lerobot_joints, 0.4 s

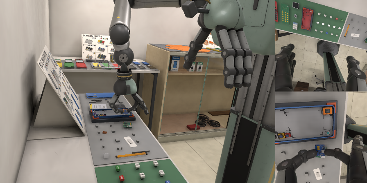R joints 86 45 -120 112 -62 -9 -17, 394 -234 910, -11 1 -99, -98 15 11, 15, tips 0 -19 129, 23 86 142, 0 14 131, -23 83 142. L joints 138 40 -126 131 -65 24 -95, 408 197 1191, 0 0 -100, 0 -100 0, 126, tips 0 76 145, 23 -74 147, 0 -74 147, -23 -74 147. Torso joints 879. Base. Camera 769 556 1282, -45 -84 -30, -89 44 9
{"right_j1.pos": 85.8, "right_j2.pos": 45.4, "right_j3.pos": -119.5, "right_j4.pos": 112.5, "right_j5.pos": -62.5, "right_j6.pos": -8.9, "right_j7.pos": -17.3, "right_grip.pos": 12, "right_thumb_x.pos": 0.0, "right_thumb_y.pos": -18.7, "right_thumb_z.pos": 129.4, "right_index_x.pos": 23.0, "right_index_y.pos": 86.2, "right_index_z.pos": 141.7, "right_middle_x.pos": 0.0, "right_middle_y.pos": 14.4, "right_middle_z.pos": 130.7, "right_ring_x.pos": -23.0, "right_ring_y.pos": 82.6, "right_ring_z.pos": 142.5, "left_j1.pos": 137.7, "left_j2.pos": 40.4, "left_j3.pos": -126.2, "left_j4.pos": 131.4, "left_j5.pos": -65.3, "left_j6.pos": 24.5, "left_j7.pos": -95.0, "left_grip.pos": 100, "left_thumb_x.pos": 0.0, "left_thumb_y.pos": 75.7, "left_thumb_z.pos": 144.9, "left_index_x.pos": 23.0, "left_index_y.pos": -74.1, "left_index_z.pos": 146.5, "left_middle_x.pos": 0.0, "left_middle_y.pos": -74.1, "left_middle_z.pos": 146.5, "left_ring_x.pos": -23.0, "left_ring_y.pos": -74.1, "left_ring_z.pos": 146.5, "t1.pos": 879.4, "forward.pos": 0.0, "left.pos": 0.0, "turn_left.pos": 0.0}

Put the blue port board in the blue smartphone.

{"right_j1.pos": 87.0, "right_j2.pos": 53.2, "right_j3.pos": -123.4, "right_j4.pos": 114.7, "right_j5.pos": -62.0, "right_j6.pos": -8.0, "right_j7.pos": -24.1, "right_grip.pos": 0, "right_thumb_x.pos": 0.0, "right_thumb_y.pos": -14.0, "right_thumb_z.pos": 126.6, "right_index_x.pos": 23.0, "right_index_y.pos": 90.9, "right_index_z.pos": 137.8, "right_middle_x.pos": 0.0, "right_middle_y.pos": 10.5, "right_middle_z.pos": 129.4, "right_ring_x.pos": -23.0, "right_ring_y.pos": 83.3, "right_ring_z.pos": 142.1, "left_j1.pos": 137.8, "left_j2.pos": 40.3, "left_j3.pos": -126.2, "left_j4.pos": 131.3, "left_j5.pos": -65.4, "left_j6.pos": 24.7, "left_j7.pos": -95.1, "left_grip.pos": 100, "left_thumb_x.pos": 0.0, "left_thumb_y.pos": 75.7, "left_thumb_z.pos": 144.9, "left_index_x.pos": 23.0, "left_index_y.pos": -74.1, "left_index_z.pos": 146.5, "left_middle_x.pos": 0.0, "left_middle_y.pos": -74.1, "left_middle_z.pos": 146.5, "left_ring_x.pos": -23.0, "left_ring_y.pos": -74.1, "left_ring_z.pos": 146.5, "t1.pos": 877.9, "forward.pos": 0.0, "left.pos": 0.1, "turn_left.pos": 0.0}
